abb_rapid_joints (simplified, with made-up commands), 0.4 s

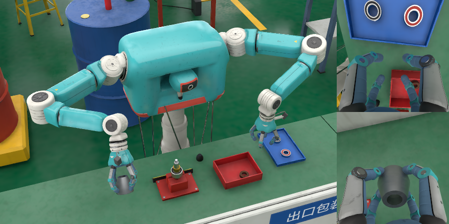R joints 60 79 -53 121 -120 76 28, 506 -351 217, 58 -9 -81, -72 -53 -45, 52, tips 0 -30 122, 32 0 122, 0 34 123, -32 0 123. L joints 77 71 -91 126 -98 69 119, 355 269 84, 0 -1 -100, 68 74 -1, 53, tips 0 33 123, 33 0 123, 0 -33 123, -33 0 123. Torso joints 499. Base. Camera 1435 -474 1304, -73 23 -64, 32 95 -4
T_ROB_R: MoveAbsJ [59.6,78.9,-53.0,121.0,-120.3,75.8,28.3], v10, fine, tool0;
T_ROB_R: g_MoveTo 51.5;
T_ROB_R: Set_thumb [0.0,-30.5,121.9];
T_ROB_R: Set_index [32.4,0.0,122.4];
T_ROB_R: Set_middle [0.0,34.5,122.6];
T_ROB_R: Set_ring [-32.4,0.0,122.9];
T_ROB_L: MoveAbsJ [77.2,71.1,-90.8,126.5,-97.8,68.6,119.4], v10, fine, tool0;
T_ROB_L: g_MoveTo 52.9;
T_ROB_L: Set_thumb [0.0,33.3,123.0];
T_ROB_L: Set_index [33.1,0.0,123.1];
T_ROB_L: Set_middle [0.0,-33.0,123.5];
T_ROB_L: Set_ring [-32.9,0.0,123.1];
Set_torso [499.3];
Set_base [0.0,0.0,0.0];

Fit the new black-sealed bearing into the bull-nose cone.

T_ROB_R: MoveAbsJ [59.6,78.9,-52.9,121.2,-120.3,75.9,28.4], v10, fine, tool0;
T_ROB_R: g_MoveTo 37.0;
T_ROB_R: Set_thumb [0.0,-0.4,106.8];
T_ROB_R: Set_index [-12.6,4.0,92.4];
T_ROB_R: Set_middle [0.0,-12.4,92.1];
T_ROB_R: Set_ring [12.6,4.0,92.8];
T_ROB_L: MoveAbsJ [73.0,87.2,-94.3,131.8,-100.7,63.2,108.8], v300, fine, tool0;
T_ROB_L: g_MoveTo 52.6;
T_ROB_L: Set_thumb [0.0,33.0,123.4];
T_ROB_L: Set_index [33.7,0.0,123.4];
T_ROB_L: Set_middle [0.0,-33.3,123.6];
T_ROB_L: Set_ring [-32.8,0.0,123.2];
Set_torso [500.3];
